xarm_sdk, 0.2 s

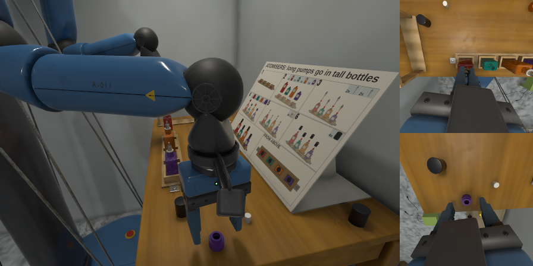R 394 -339 46, 0 0 -100, 99 12 0, 61. L 333 116 131, 16 -3 -99, -17 -99 0, 11. Base. Camera 341 -562 315, 14 91 -40, 98 -18 -5
right.set_servo_cartesian([394.3, -339.2, 46.1, 179.8, 0.0, 97.0])
right.set_gripper_position(550)
left.set_servo_cartesian([332.6, 116.0, 131.0, -180.0, -9.3, -9.8])
left.set_gripper_position(97)
base.move(0.0, 0.0, 0.0)

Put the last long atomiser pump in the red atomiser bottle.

left.set_servo_cartesian([332.7, 116.0, 131.4, -180.0, -9.4, -9.8])
left.set_gripper_position(232)
base.move(0.2, 0.1, 0.0)
